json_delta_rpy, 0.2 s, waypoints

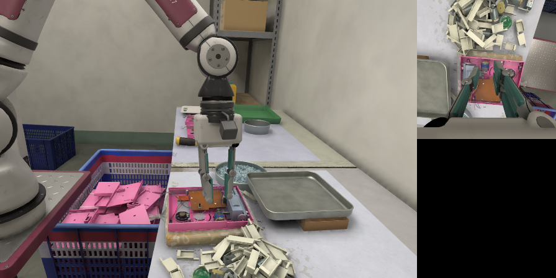R 769 -9 850, 5 -17 -98, -99 -17 -2, 28. Camera 720 -467 1110, 5 94 -32, 100 -4 4

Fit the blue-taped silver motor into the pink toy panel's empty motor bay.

{"arm": {"position": {"x": 1.6, "y": -2.2, "z": 22.6}, "rotation": {"roll": -15.1, "pitch": -2.1, "yaw": 7.6}, "grip": 0.47}}
